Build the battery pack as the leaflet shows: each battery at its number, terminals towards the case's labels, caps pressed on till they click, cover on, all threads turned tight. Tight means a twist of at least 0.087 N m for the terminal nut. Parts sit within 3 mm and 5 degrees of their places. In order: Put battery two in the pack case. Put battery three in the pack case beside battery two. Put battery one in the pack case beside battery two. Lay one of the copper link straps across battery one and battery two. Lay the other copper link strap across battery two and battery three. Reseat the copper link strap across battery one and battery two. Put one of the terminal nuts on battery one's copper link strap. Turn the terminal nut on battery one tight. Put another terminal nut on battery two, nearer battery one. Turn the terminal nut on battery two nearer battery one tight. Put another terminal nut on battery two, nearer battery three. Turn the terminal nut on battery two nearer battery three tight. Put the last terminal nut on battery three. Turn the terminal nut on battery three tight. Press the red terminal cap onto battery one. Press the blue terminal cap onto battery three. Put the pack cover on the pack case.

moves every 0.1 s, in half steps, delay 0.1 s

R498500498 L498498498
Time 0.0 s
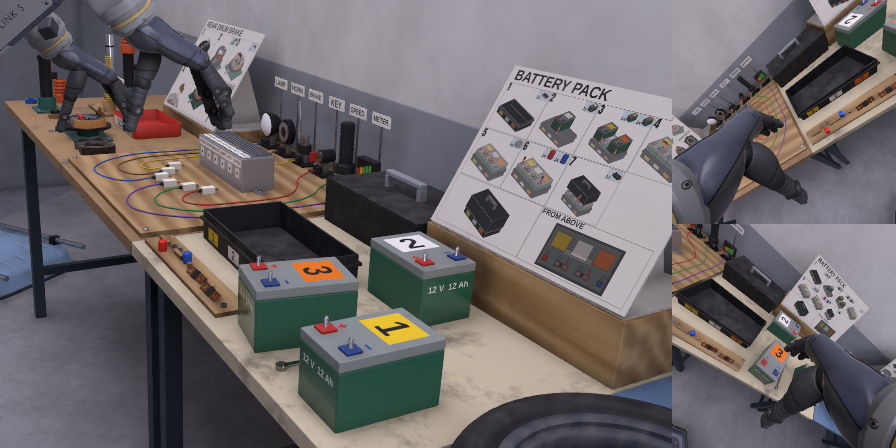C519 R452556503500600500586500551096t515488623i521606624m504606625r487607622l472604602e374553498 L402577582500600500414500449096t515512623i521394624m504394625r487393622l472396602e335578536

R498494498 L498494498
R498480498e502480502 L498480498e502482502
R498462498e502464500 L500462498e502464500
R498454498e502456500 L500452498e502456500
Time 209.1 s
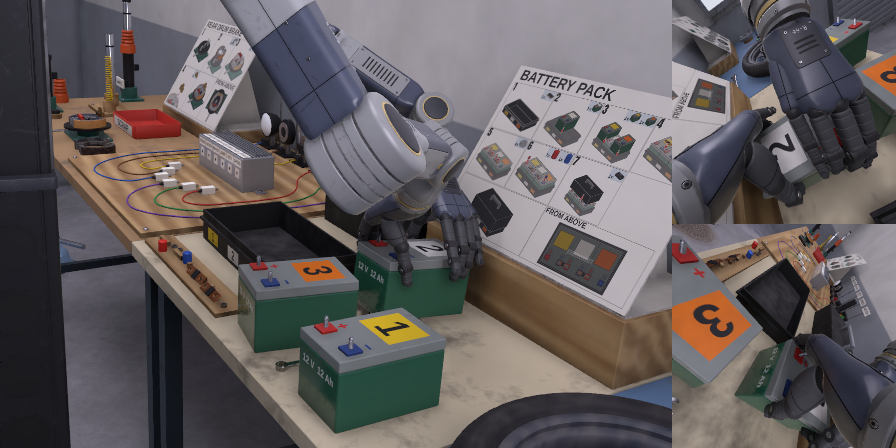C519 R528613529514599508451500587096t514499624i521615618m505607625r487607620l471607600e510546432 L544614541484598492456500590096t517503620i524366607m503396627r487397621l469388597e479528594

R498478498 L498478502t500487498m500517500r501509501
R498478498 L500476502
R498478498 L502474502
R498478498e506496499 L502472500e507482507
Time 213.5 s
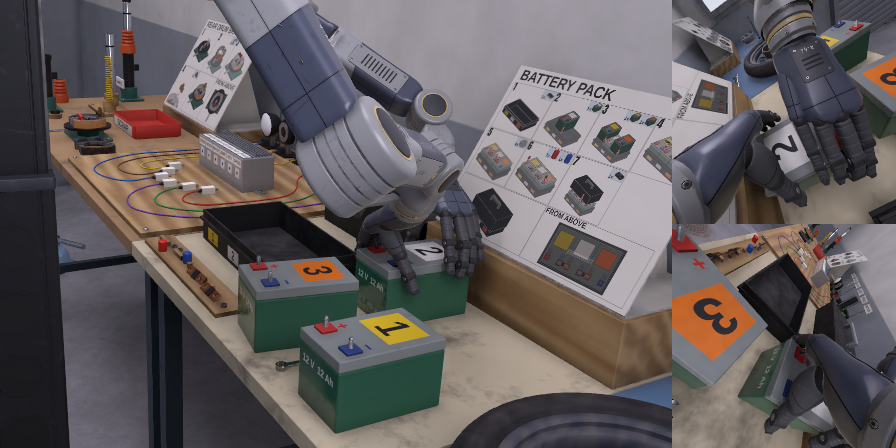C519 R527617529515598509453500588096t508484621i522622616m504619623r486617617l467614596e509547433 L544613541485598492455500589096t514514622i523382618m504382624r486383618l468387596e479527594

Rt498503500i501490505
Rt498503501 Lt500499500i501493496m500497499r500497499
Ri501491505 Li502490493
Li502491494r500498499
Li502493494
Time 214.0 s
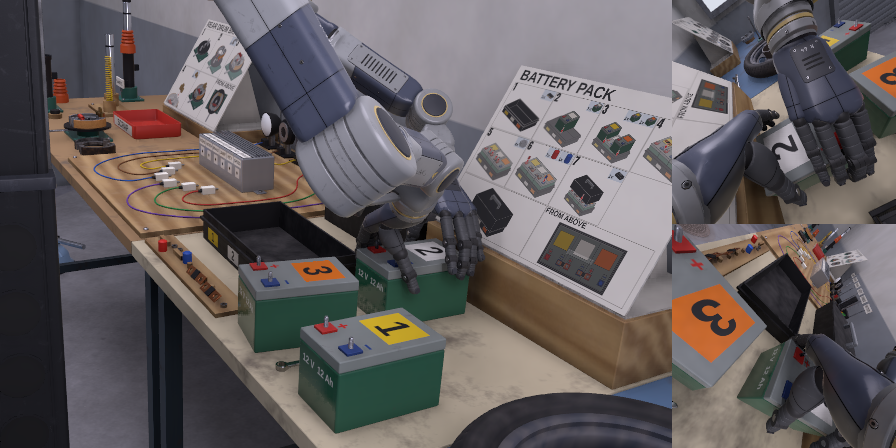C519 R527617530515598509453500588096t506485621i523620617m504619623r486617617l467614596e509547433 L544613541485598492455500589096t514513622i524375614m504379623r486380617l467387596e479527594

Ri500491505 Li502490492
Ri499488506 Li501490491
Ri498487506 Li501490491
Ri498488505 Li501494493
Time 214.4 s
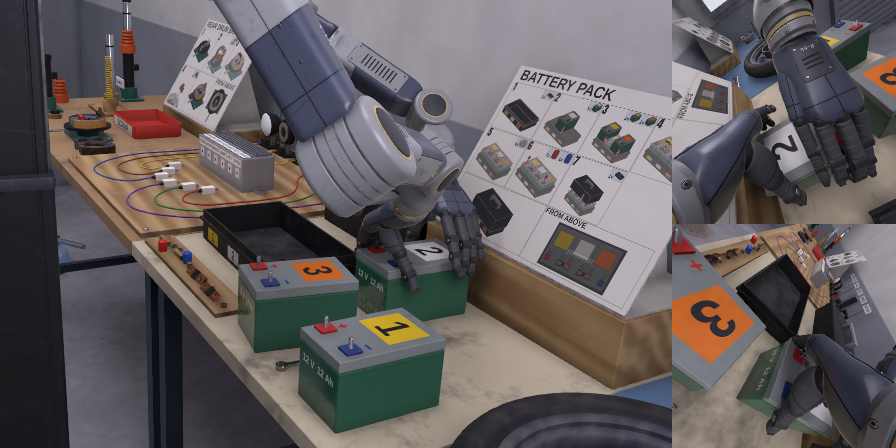C519 R527617530515598509453499588096t506484621i523620617m504619623r486617617l467614596e509547433 L544613541485598492455500589096t514513622i526363604m504379623r486380617l467387596e479527594

hold
Li500498497
Li500496495
hold
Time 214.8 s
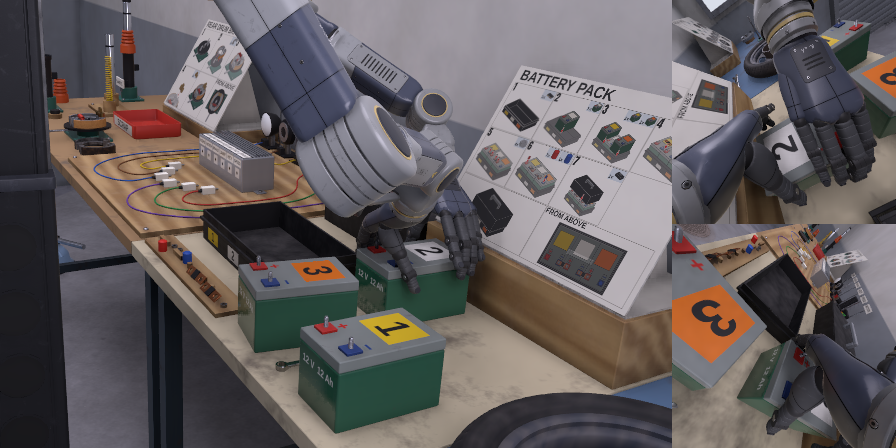C519 R527617530515598508453500588096t505485621i522616619m504619623r486617617l467614596e509547433 L544613541485598492455500589096t514514622i526360601m504379623r486380617l467387596e479527594

hold
Rt500504502i502508495m500503499r500502499
Ri503506496
Ri504506495
Ri505505495
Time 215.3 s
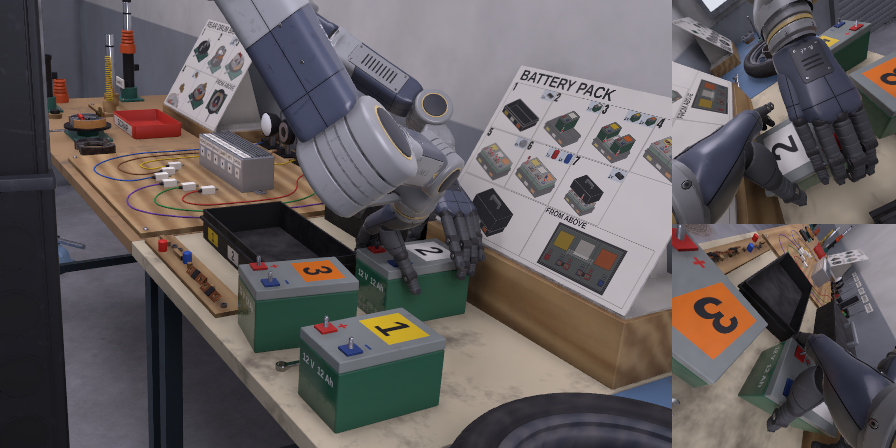C519 R528617529516598508453500588096t506488622i524622615m504621622r486619617l467614596e510547433 L544613541485598492455500589096t514513622i526359600m504379623r486380617l467387596e479527594

Rt500502501i504505495
Ri501508493
Ri499511491
Ri498512490
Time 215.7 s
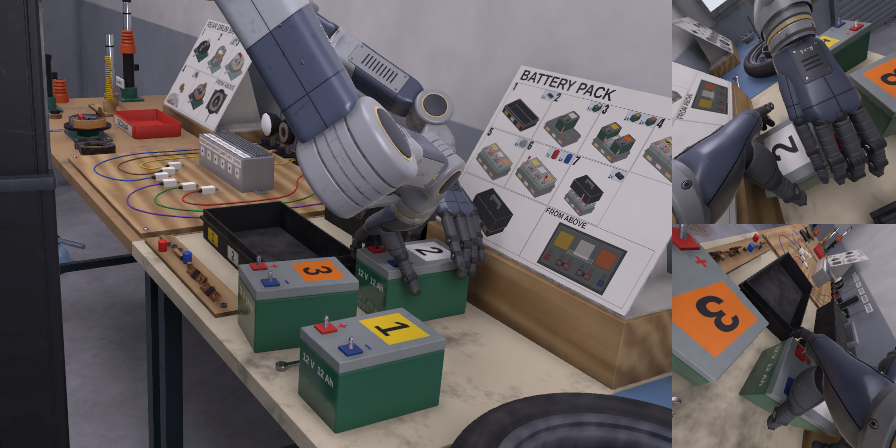C519 R528617529516598508453500588096t506489622i527629608m504621622r486619617l467614596e509547433 L544613541485598492455500589096t514513622i526359600m504379623r486380617l467386596e479527594

Rt501502501i499511490
hold
Rt501503501i500503497
Ll500499499
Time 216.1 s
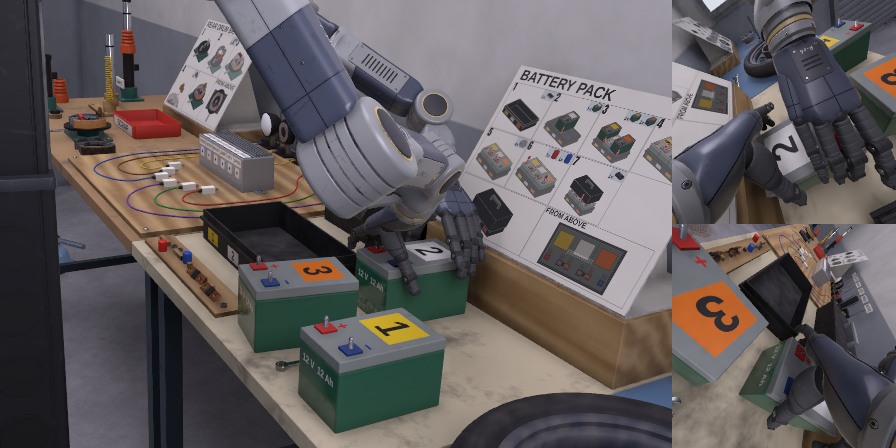C519 R528617529515598508452500588096t506489622i526642597m504621622r486619617l467614596e509547433 L544613541485598492455500589096t514513622i526359600m504379623r486380617l467386596e479527594

hold
R494498499497500504500 L495506505500498500500
R492496497497500508500 L494514509500496500500
R494498497497500508500 L496516510500496500500
R496500497 L497514506
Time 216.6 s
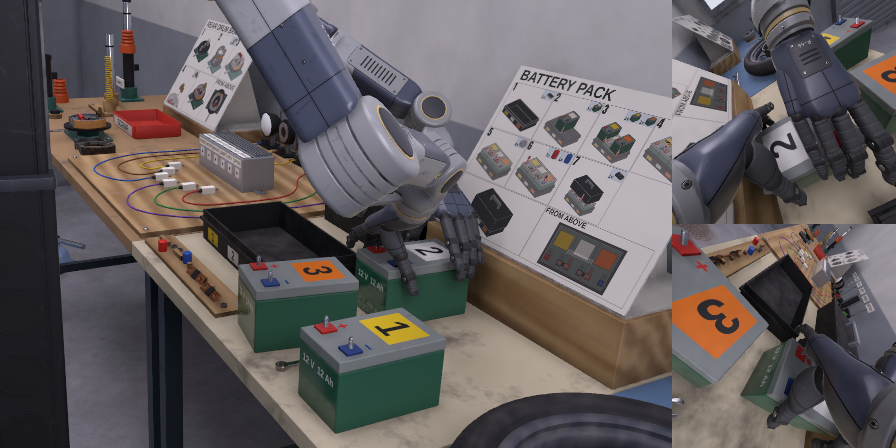C519 R527617528512599507452500588096t506490623i526642597m504621622r486619617l467614596e510547433 L544614542485598492453500589096t514513622i526359600m504379623r486380617l468387596e479528594

R496502499 L496512501
L496510501r499501500
Lr499503501
Lr499505502
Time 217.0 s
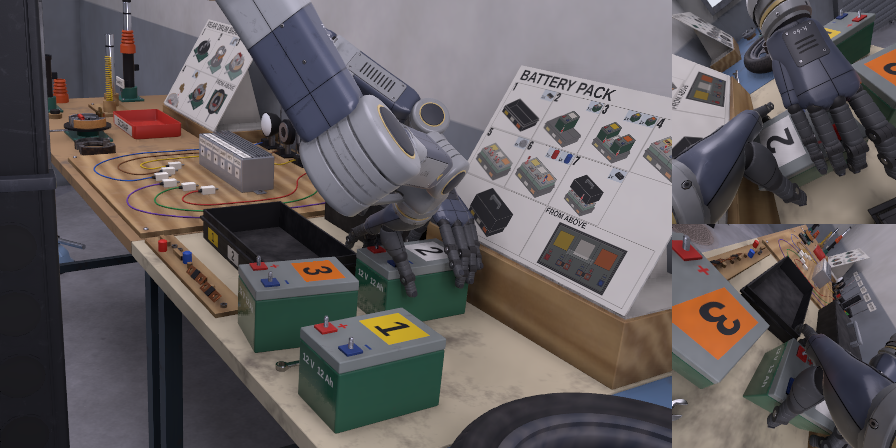C519 R527617528511599506452500588096t506491623i526642597m504621622r486619617l467614596e510547434 L544617543485598491453500588096t514513622i526359600m504379623r486378616l468387596e478530593

Lr499507503
Lr499507504
Lt499506498m500509502r499502502
Lt501495502m500517505r500499500
Lt502488502m500517504r500499499
Lt504475505m499518503r500499500
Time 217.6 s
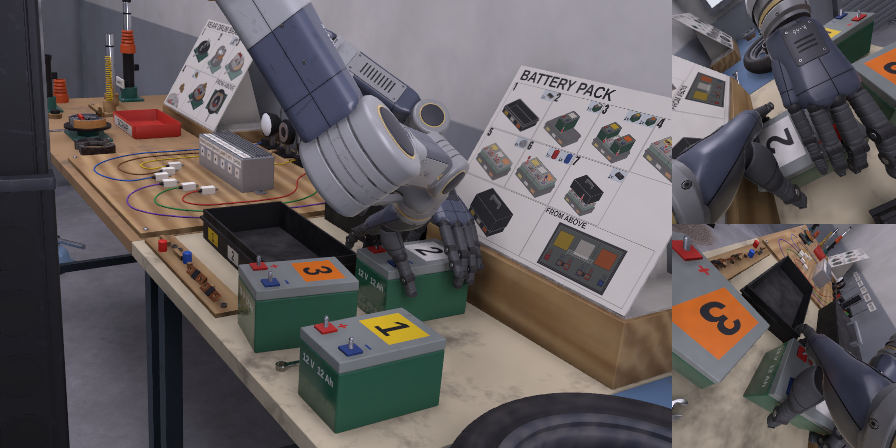C519 R527617528511599506452500588096t506491623i526642597m504621622r486619617l467614596e510547434 L544617542485599492453501588096t514514622i526359600m504389626r486379616l468387596e478530593

Lt504464505m500504500r501505503
Lt502465504m501512501r502516506
L498502500t501469503m501515502r501519507
Lm500519503
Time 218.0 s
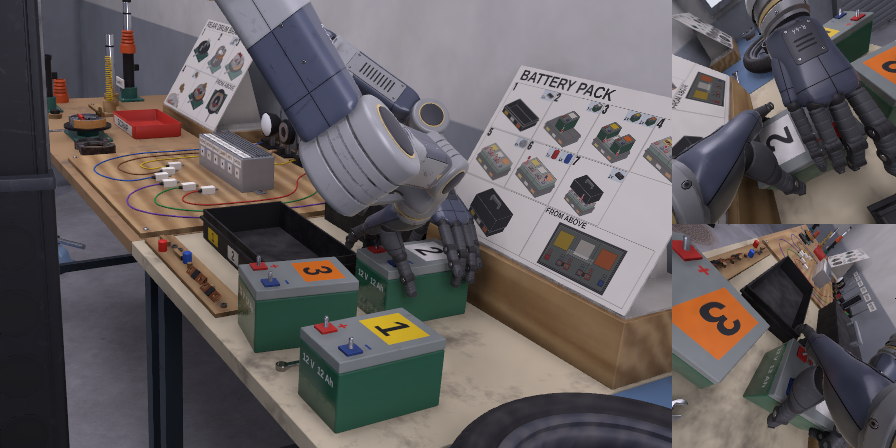C519 R527617528511599506452500588096t506490623i526642597m504621622r486619617l467614596e510547434 L544617543485599492454500589096t516503625i526358600m504386624r487377615l468386596e478530593

R498500500 Lr500515506
hold
Lt500470503
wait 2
Rt500503501m500486504r502485505
Rm500483505r501483506 L496504497500494500500
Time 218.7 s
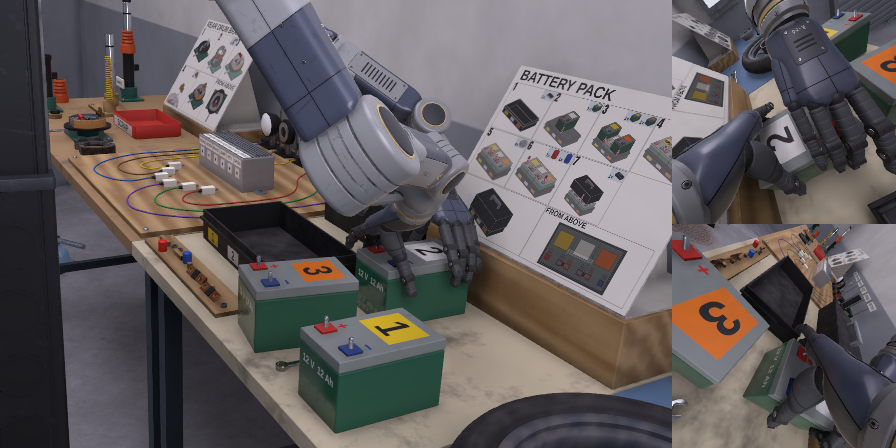C519 R527617528511599506452500588096t506490623i526642597m504621622r486619617l467614596e510547434 L544617543485598492455500589096t517504625i526358599m504387625r486382616l467386596e479530592

Rt501506501m499483504r499483505
Rt503511502m498482503r496483504
Rm499482502r496483504
R503500496498502500500t501511502m501482502r498483503
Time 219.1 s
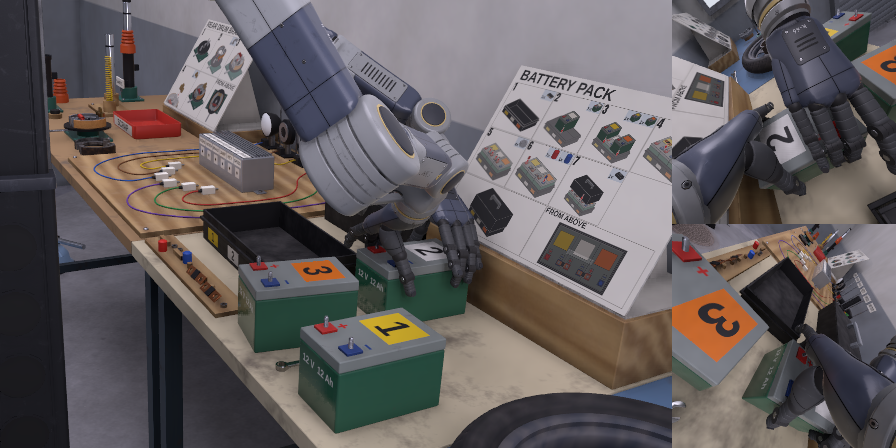C519 R526617529511599507452499588096t508490622i526642597m503608626r485608620l467614596e510547434 L544617543485599492454500589096t516504625i526358599m504387624r486382616l467386596e479529592

Rr498483503
Rr497482503
R505502493r495482502
Rt502510502r495482502
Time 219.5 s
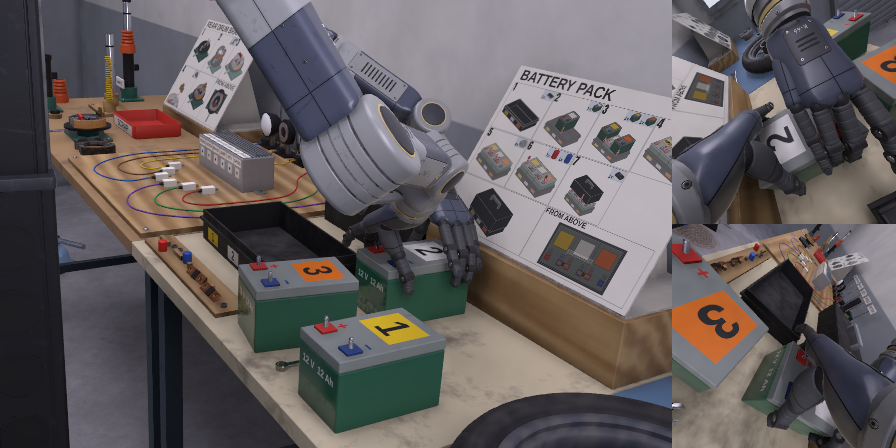C519 R526617529510599507451499587096t507491622i526642597m502605627r482604621l467614596e510547434 L544617543485599492454500589096t516504625i526358599m504387624r486381616l467386596e479529592

Rr495482502
Rt503510503m502486501r496482502
L496502497
R508498491e507492497 L496500497
R508494491 L496496497
R508490491 L499492496
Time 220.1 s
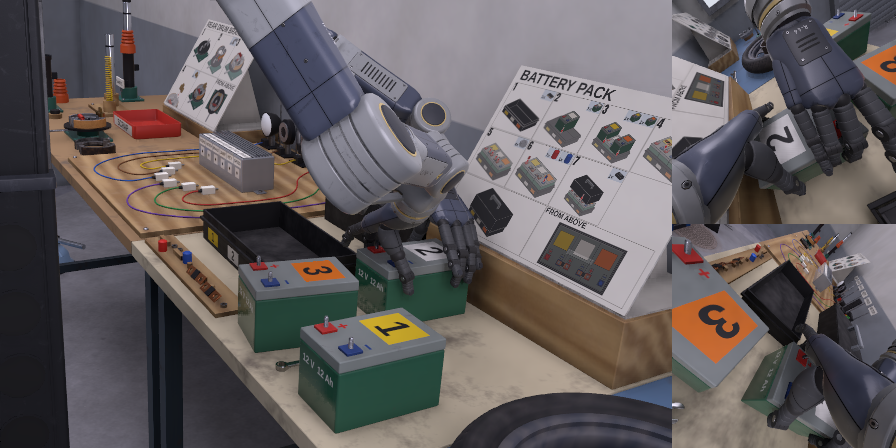C519 R526617529510599507450499587096t507491622i526642597m502604627r479603621l466614596e511547434 L544617543484598492454500589096t516503625i526358599m503387624r486381616l467386596e479529592

R505488493 L498488498
R505486495 L498484498
R505482495 L498482498
R505482495 L498478498
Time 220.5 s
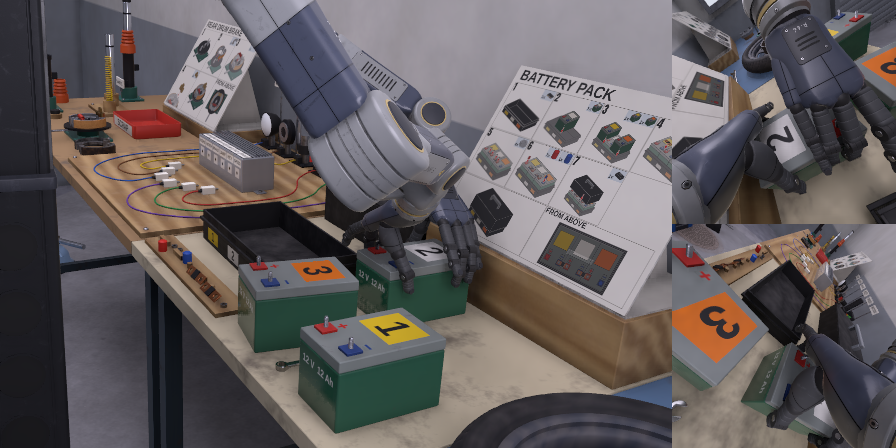C519 R526616528510599505450500587096t508491622i526642597m503603628r478603621l466614596e512546434 L544617543484598493454499589096t517502625i526358599m502387624r485382616l467386596e478529593

R505484495 L498476498
hold
R507488497
hold
